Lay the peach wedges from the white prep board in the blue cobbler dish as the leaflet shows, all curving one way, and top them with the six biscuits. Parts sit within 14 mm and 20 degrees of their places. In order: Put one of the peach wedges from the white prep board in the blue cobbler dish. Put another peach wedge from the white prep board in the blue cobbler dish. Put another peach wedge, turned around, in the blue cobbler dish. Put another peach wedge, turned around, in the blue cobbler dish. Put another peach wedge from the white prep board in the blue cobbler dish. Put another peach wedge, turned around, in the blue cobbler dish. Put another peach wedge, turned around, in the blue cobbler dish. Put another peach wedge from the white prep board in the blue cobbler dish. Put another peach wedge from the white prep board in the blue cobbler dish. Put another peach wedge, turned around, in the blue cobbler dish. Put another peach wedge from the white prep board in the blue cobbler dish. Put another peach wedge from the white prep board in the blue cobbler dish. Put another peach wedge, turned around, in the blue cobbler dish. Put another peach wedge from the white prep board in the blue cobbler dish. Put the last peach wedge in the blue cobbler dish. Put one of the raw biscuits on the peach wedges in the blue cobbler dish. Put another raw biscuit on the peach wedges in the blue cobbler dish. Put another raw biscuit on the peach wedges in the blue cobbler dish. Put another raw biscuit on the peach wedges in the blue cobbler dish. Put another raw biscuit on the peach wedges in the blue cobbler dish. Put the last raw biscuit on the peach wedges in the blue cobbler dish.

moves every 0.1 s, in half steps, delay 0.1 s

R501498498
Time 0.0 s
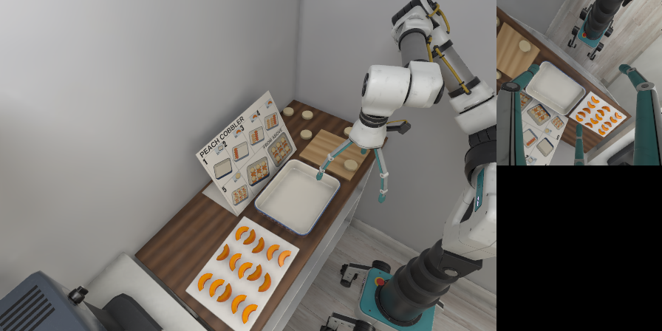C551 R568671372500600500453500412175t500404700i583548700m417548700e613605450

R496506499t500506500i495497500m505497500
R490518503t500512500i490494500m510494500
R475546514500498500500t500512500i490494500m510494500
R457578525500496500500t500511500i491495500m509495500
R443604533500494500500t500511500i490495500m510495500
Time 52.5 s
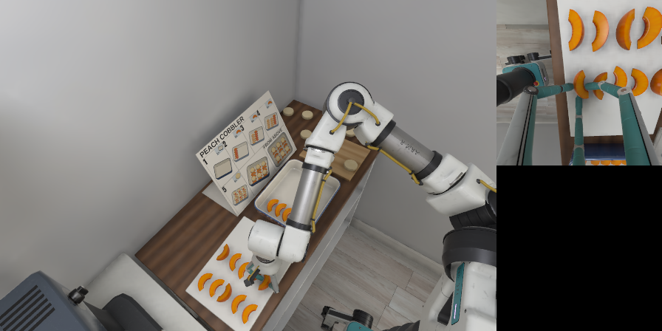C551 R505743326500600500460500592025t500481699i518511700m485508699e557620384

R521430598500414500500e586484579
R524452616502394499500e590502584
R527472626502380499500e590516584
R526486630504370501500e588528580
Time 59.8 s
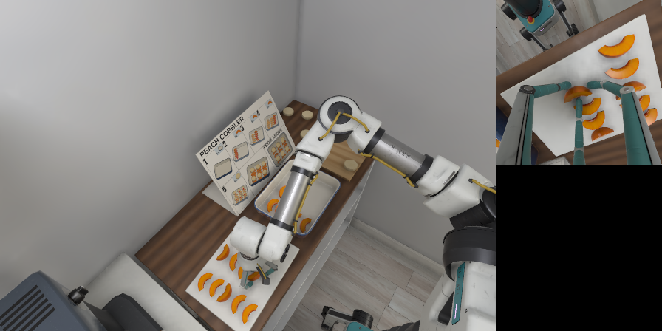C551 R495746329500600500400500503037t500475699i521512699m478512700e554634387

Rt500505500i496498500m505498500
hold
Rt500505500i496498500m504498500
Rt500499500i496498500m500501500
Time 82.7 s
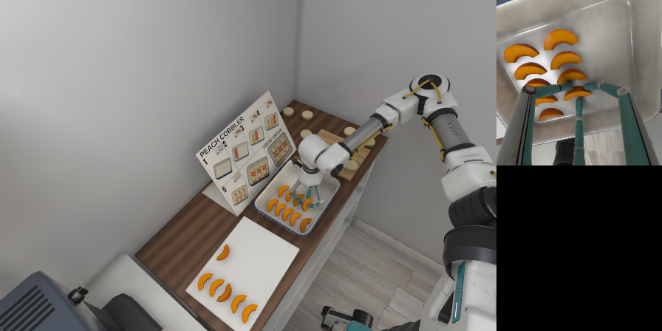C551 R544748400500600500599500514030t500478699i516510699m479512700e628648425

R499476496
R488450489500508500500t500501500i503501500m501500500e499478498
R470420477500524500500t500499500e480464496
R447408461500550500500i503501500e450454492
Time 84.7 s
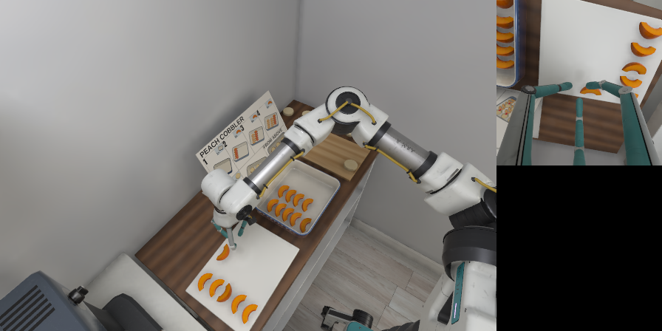C551 R476731354501600500415501447033t500477699i520511699m480512700e558630390

R451536462501562502500
R477530480501538502500
R491518492501520502500
hold
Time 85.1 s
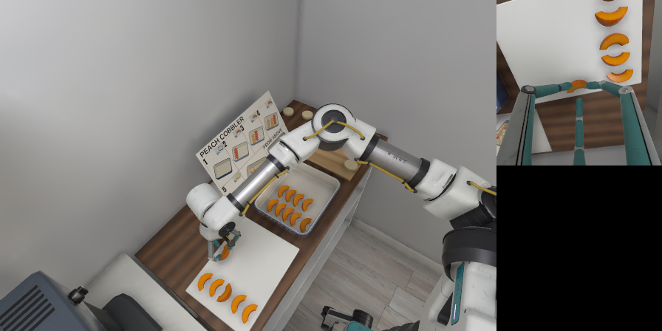C551 R468736348501600500402501479033t500477699i520511699m480512700e549634380

hold
R501498496
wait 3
R501516498t500498500i502501500m498501500e494506493
R501534498
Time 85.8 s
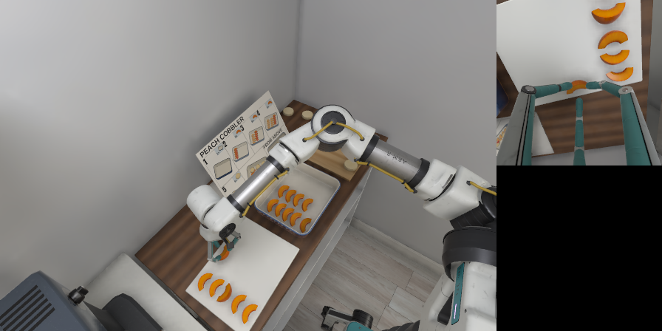C551 R467737348500600500402500481033t500477699i520511699m480512700e549635380

R501546498500498500500i502501500
R501546498
R501534498
R501524498
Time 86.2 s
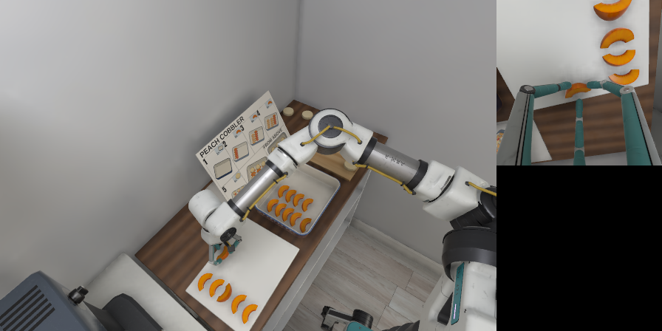C551 R467743348500600500402500481037t500475699i522512700m478513700e548637379

hold
hold
hold
hold
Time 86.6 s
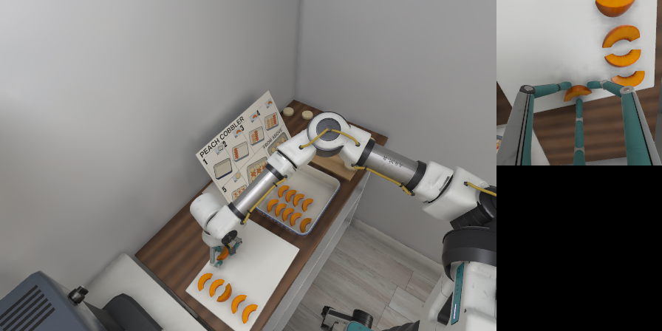C551 R467746348500600500402500480037t500475699i522512700m478513700e547639379

Rt500504500i496497500m505497500
hold
Rt500504500i496498500
Rt500505500i495498500m500499500
R501500498t500499500i495498500
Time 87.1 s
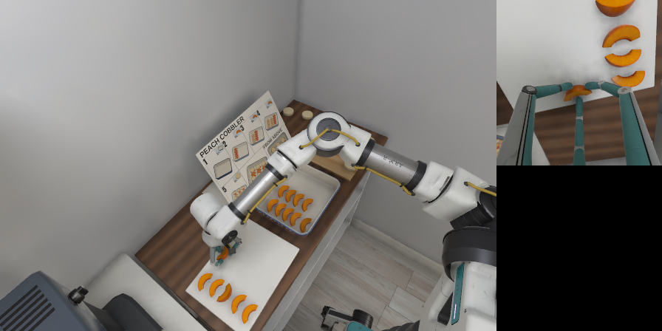C551 R467746348500600500402500480030t500478699i518510700m482511700e547639379

Rt500501500i499500500m501499500
Rt500504499i495497498m508495498
Ri495497498m508496498
R502492499t500505499i494497498
R504478499m505496498
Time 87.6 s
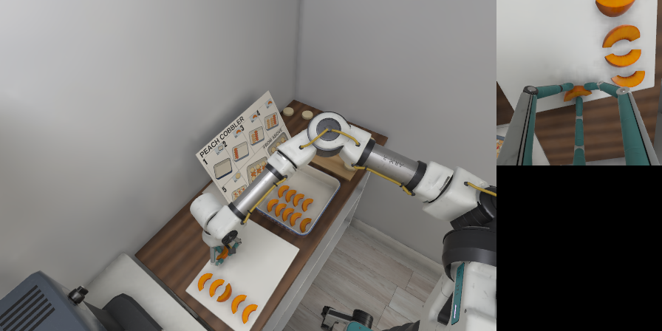C551 R467746348500600500402500480026t500480699i516508699m483510699e547639379

R514452506500490500500
R534420517498474499500e535458535
R562410534497450497500i496499499m506496498e556448556
R588420549494424495500e575458578
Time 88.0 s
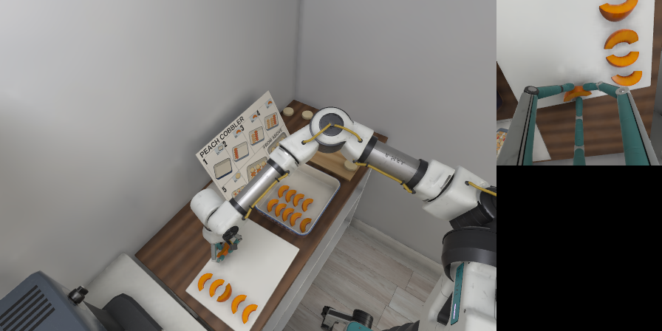C551 R468742349500600500402500478024t500481699i514507699m482510700e550636382

R608444562492402494500e588480593
R618466567489386493500e595498597
R623482570486374494500i497500499e599510594
R625492571484368494500e601520589
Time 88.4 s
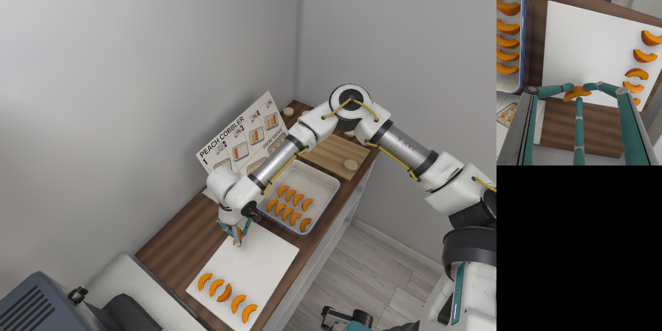C551 R484731358503600497424500434024t500481699i514507699m482510700e563630396

R625496571482362497500e602528583
R625498571480358497500e606534577
R625498571477356500500e608536570
R625498569475356501500i496501500e612534563
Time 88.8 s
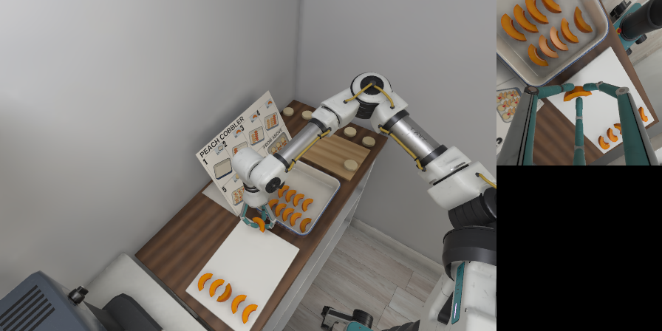C551 R504730370509599492488493401024t500482699i514508699m482510700e580633410

R625498571471358502500e619534557
R625498571470360505500e619534548
R625500571470366505500e621534541
R625502571471372507500e623536535
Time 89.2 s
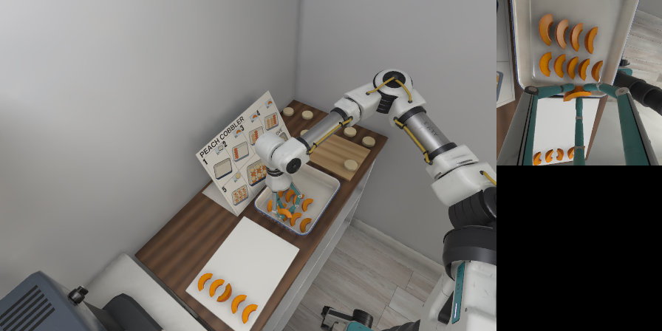C551 R522730380515598488553482417024t500482699i514509699m482510700e598639419

R619512565471382507500e614536527
R605528559473396508500
R580540543477418507500
R552542526485442505500
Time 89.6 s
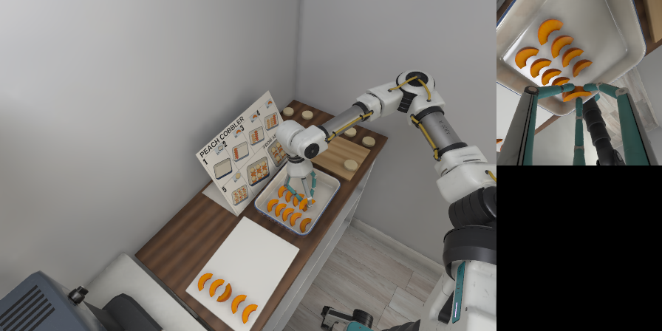C551 R544731392521596484595476480024t500482699i514509699m482510700e617644424

R527534513490462501500
hold
hold
hold
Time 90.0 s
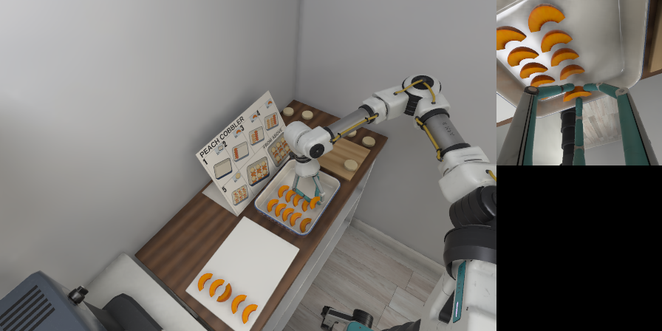C551 R550738396524596482597477507024t500482699i514509699m482510700e621648425

hold
hold
Rt500502499i497500499m508496498
hold
hold
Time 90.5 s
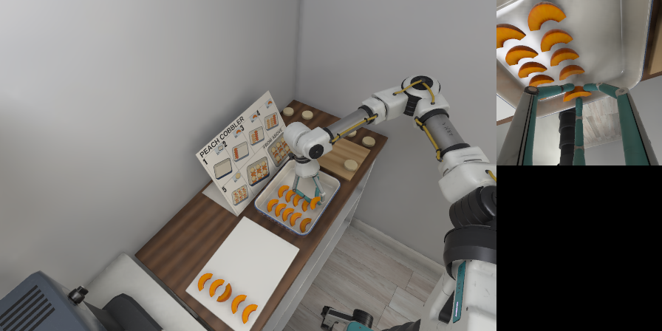C551 R551738396524595482597477508024t500482699i514509699m482510700e621648425

R499498496
R499498496501500502500
hold
hold
hold
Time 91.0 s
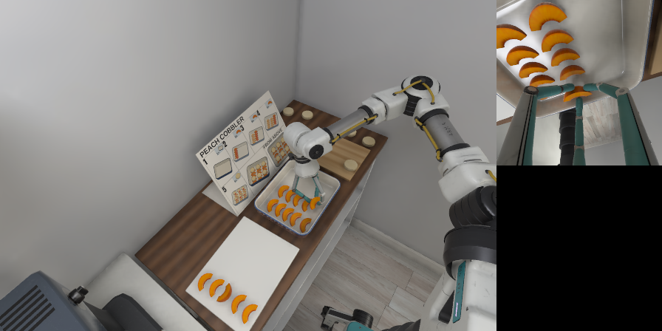C551 R550738396524596483597478508024t500482699i514509699m482511700e621648425

R501514498498494501500
R501530498496488501500
R501542498497486503500
R501540498499488502500
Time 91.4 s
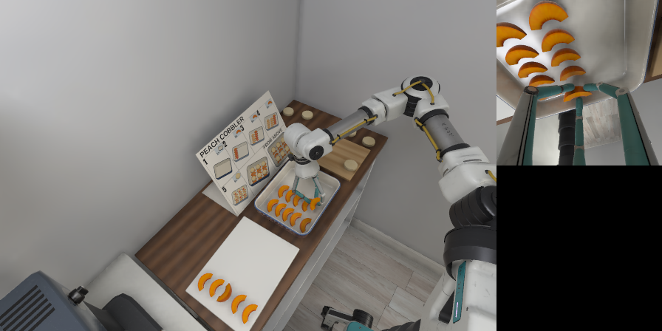C551 R550740396524595482597478511024t500482699i514509699m482511700e621649425

R501532496
R501520498
R501512498
R501504498
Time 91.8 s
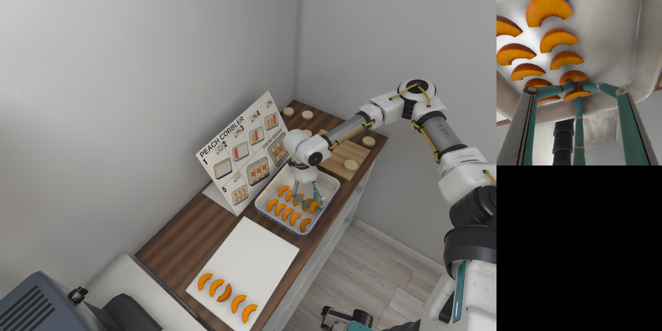C551 R550746396524596483596479516024t500482699i514509699m482511700e620652425

hold
Rt499500500
hold
hold
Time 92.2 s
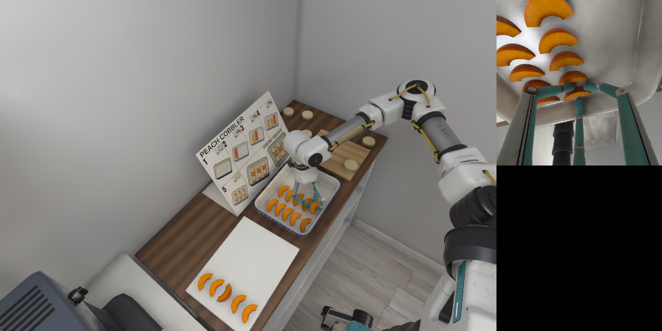C551 R550747396524596483596479516024t500482698i514509699m482511700e620652425

hold
hold
Ri499500500m504498499
Rt500501500i500500501m500500501
Rt500499500i501501500m499500500
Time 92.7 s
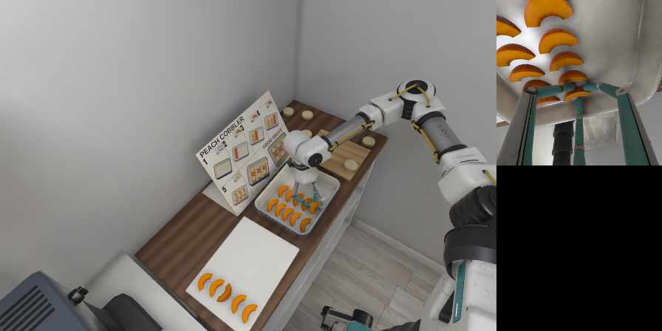C551 R550747396524596483596479516024t500482699i514508699m482511700e620652425

Rt500498500i501501500m498501500
Rt500497500i502501499
hold
hold
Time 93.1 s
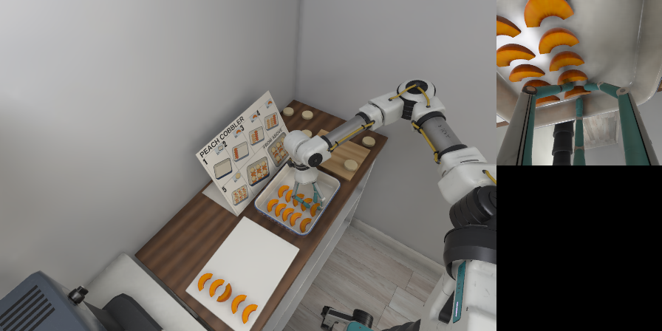C551 R550747396524596483596479516029t500480699i516510699m480512700e620652425

hold
R501488496
R498470494
R487442477502508499500i503502500e496474499
R468412447508524498500e474460495
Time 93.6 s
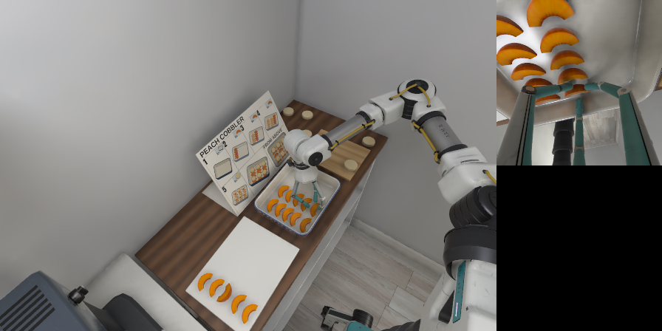C551 R550745395524596483596479516030t500479699i516510699m480512700e620652425

R445406412514546498500t500499501e447450489
R424422378520566496500e415448481
R412450359524582495500e392454473
R405474349526594496500t500499500e374456462
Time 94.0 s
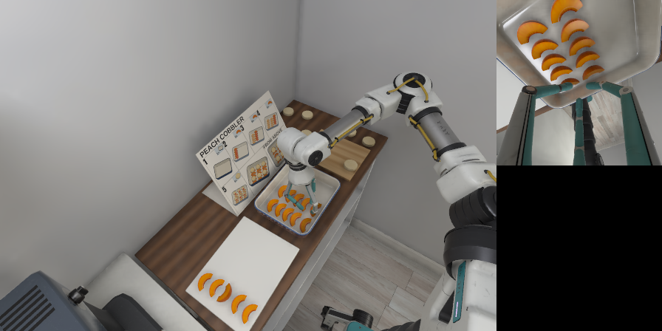C551 R541732382520597485597478490033t500478700i519512699m480512700e613644424

R402486343527602498500
R403494341527608498500
R403496341523610501500e362464428
R403498341521614502500e362466416
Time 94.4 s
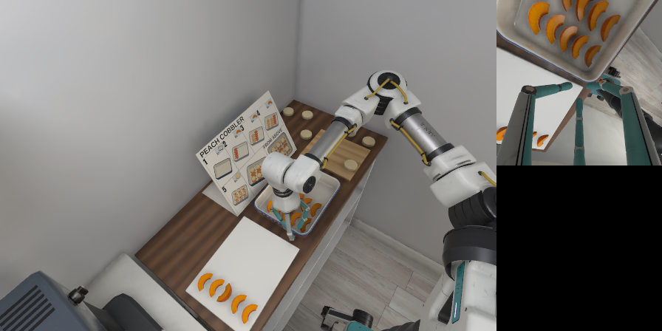C551 R525730358515598490576482438033t500477699i519512699m480512700e591637416

R403498343520614504500e367464404
R403498343518614505500e372466392
R403498343517610508500e377470380
R403498341515606508500e384474369
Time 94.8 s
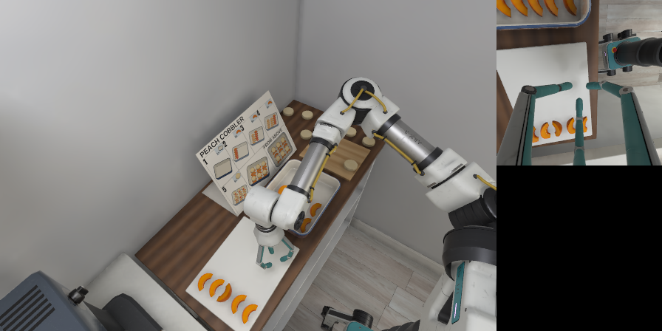C551 R509730334508599494526492404033t500477699i519512699m480512700e569631401

R407506348511598509500e396484368
R415520360509586510500
R434532388507570508500
R458540427504550507500
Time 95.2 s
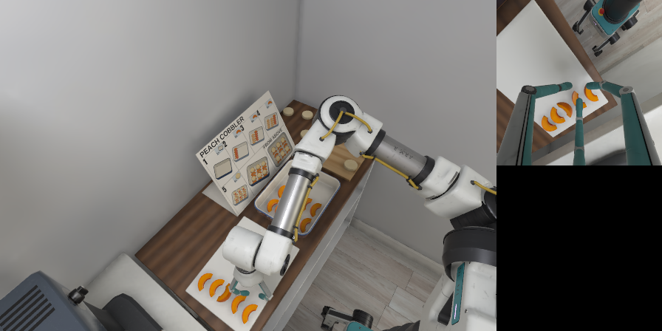C551 R494731311503600499475500403033t500477699i519512699m480512700e551628380

R478534461502530506500
R491522484
hold
hold
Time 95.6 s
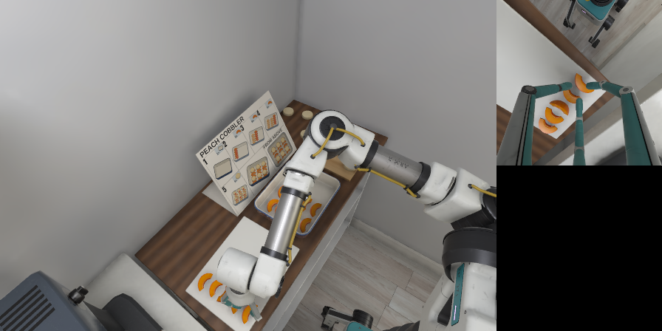C551 R489737305500600500459500409033t500477699i519512699m480512700e545630371

R501500496500502500500
hold
hold
hold
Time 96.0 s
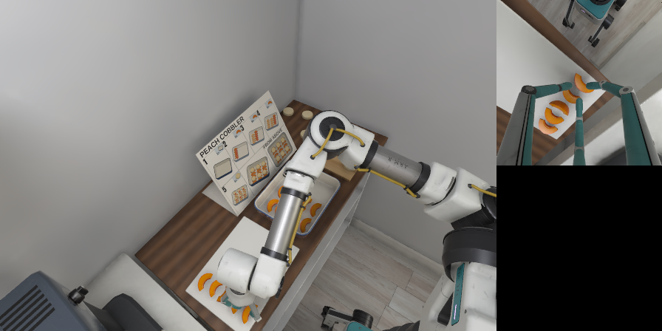C551 R489737305500600500458500409033t500477699i519512699m480512700e544631370

R501516498t500498500i503501500m498501499
R501536498500498500500
R501548498t500498500
R499546498e490526495
R499534498e492518494
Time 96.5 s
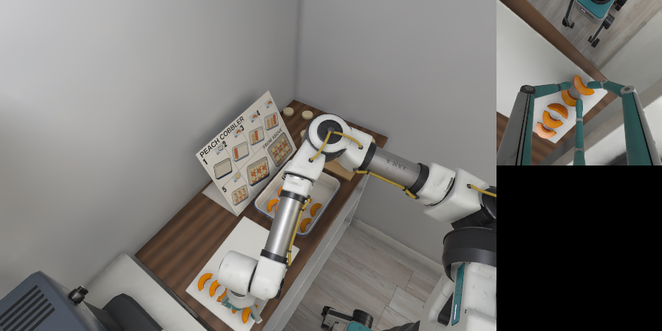C551 R489741304500600500458500409038t500475700i522513699m478513699e543634370

R501524496
hold
hold
hold
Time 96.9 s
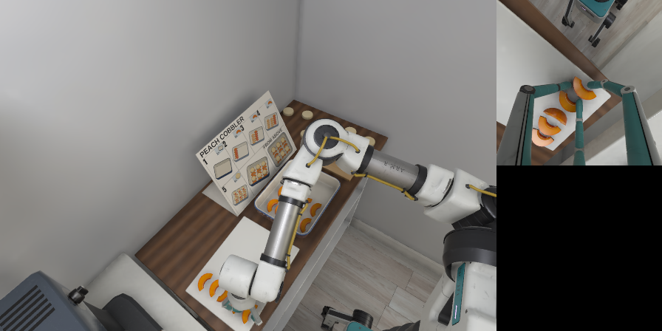C551 R489746304500600500458500409038t500475700i522513699m478513699e542636369

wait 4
R501500498
hold
hold
Rt500505500i496498500m504498500
hold
Rt500505500
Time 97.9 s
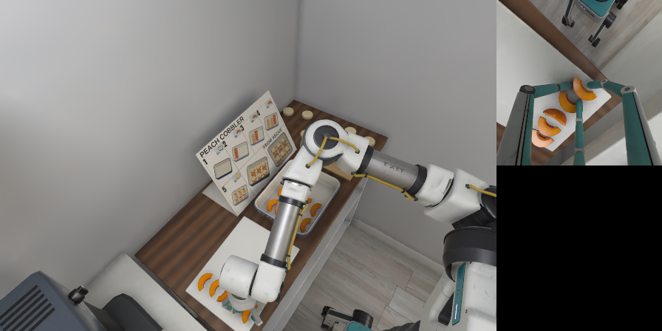C551 R489746304500600500458500409037t500475699i522512699m478513699e542636369

R501500498t500505500i497498500m503498500
Rt500505500i497498500m503498500
R501500498t500499500i501500500m504498500
Rt500503499i496498499m504498499
Rt500504498i494497498m505497498
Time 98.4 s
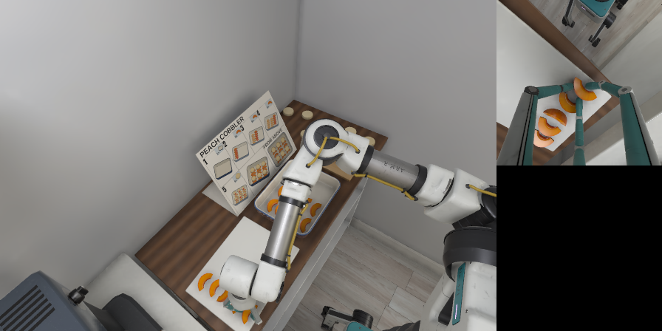C551 R489746304500600500458500409029t500480700i519511699m482510700e542636369

R502490499t500506498
R502472501t500504499
R508444521i495497499m505498499
R520414553m505499499e544446552
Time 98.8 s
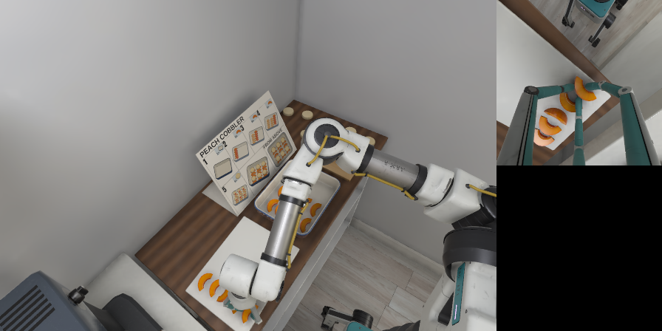C551 R490744305500600500458500409025t500483699i518511699m483509699e543635370

R535406592501500502500m505500499e567438580
R550422625e586448602
R558450648502498501500e598466613
R562476659502498501500e604482613
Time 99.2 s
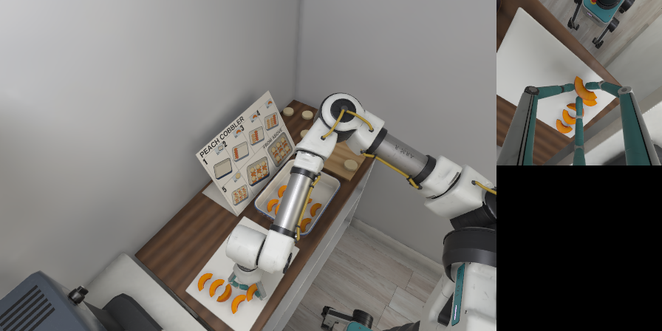C551 R495732320499600500459500409025t500483699i518510699m484509699e552627381

R563488663502498501500e612492611
R563494663502498501500e616500603
R563498665502498501500m504500499e623506597
R563500665505498503500
